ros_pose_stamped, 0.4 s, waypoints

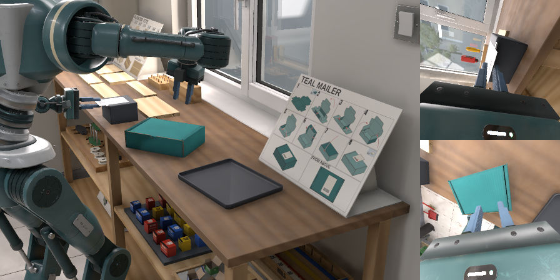R 468 -184 180, 8 25 -97, 17 -96 -23, 34. L 505 263 78, 88 -47 -10, -9 3 -100, 14. Base. Camera -821 -1225 669, 76 55 -36, 58 -81 -1
right_pose: {position: {x: 0.4683, y: -0.1841, z: 0.1805}, orientation: {x: -0.988, y: -0.082, z: -0.050, w: 0.122}}
right_gripper: {position: 0.0340}
left_pose: {position: {x: 0.5052, y: 0.2628, z: 0.0782}, orientation: {x: -0.384, y: 0.633, z: -0.580, w: 0.340}}
left_gripper: {position: 0.0136}
base: {forward: 0.0000, left: 0.0000, turn_left: 0.000}

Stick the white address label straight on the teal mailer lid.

left_pose: {position: {x: 0.5051, y: 0.2627, z: 0.0780}, orientation: {x: -0.384, y: 0.634, z: -0.580, w: 0.340}}
left_gripper: {position: 0.0062}
